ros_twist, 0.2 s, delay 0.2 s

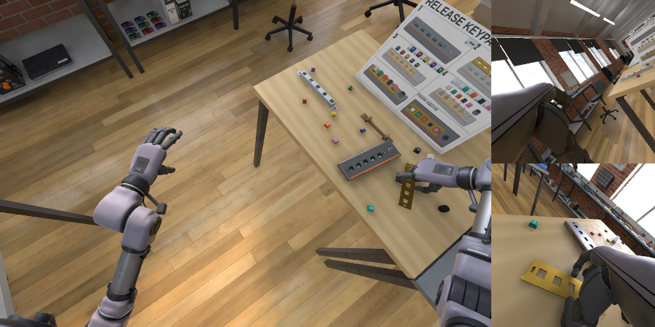R 509 -477 -1, 0 0 -100, 38 92 0, 21, tips 15 21 109, 23 69 110, 5 45 64, -12 43 57, -28 40 51. L 428 271 108, 63 -10 -77, -77 5 -63, 96, tips 15 12 123, 26 -105 124, 5 -106 125, -16 -106 122, -40 -102 103. Base. Camera 215 11 683, 36 7 -93, 20 -98 0

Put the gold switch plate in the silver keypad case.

right_twist: {linear: {x: -0.001, y: 0.001, z: 0.026}, angular: {x: 0.00, y: 0.00, z: 0.00}}
right_gripper: {position: 0.006}
right_thumb: {thumb_x: 0.000, thumb_y: 0.000, thumb_z: 0.000}
right_index: {index_x: 0.000, index_y: 0.000, index_z: 0.000}
right_middle: {middle_x: 0.000, middle_y: 0.000, middle_z: 0.000}
right_ring: {ring_x: 0.000, ring_y: 0.000, ring_z: 0.000}
right_little: {little_x: 0.000, little_y: 0.000, little_z: 0.000}
left_twist: {linear: {x: 0.000, y: 0.000, z: 0.000}, angular: {x: 0.00, y: 0.00, z: 0.00}}
left_gripper: {position: 0.096}
left_thumb: {thumb_x: 0.000, thumb_y: 0.000, thumb_z: 0.000}
left_index: {index_x: 0.000, index_y: 0.000, index_z: 0.000}
left_middle: {middle_x: 0.000, middle_y: 0.000, middle_z: 0.000}
left_ring: {ring_x: 0.000, ring_y: 0.000, ring_z: 0.000}
left_little: {little_x: 0.000, little_y: 0.000, little_z: 0.000}
cmd_vel: {linear: {x: 0.000, y: 0.000}, angular: {z: 0.00}}
